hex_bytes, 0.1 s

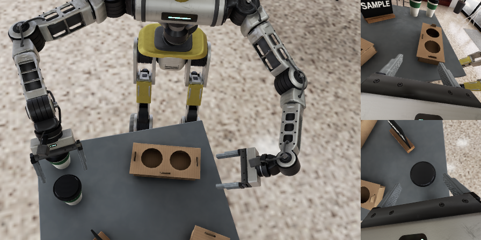R -252 943 351, 20 84 -50, -93 0 -37, 108. L 219 977 384, -85 53 5, 5 -2 100, 90. Base. Camera 1085, 8 86 50, 100 -9 0

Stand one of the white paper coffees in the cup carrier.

7FB7FD80D80080080004C8008008008008008002F1800800800
